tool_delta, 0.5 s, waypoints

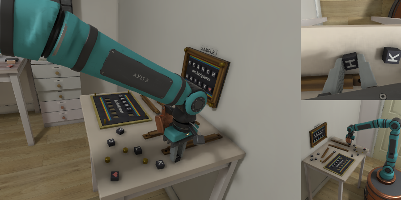R 132 446 477, 0 100 0, -81 0 -58, 24. Camera 1246, 4 45 89, 100 -9 0

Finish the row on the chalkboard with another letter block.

R489499472500500500476
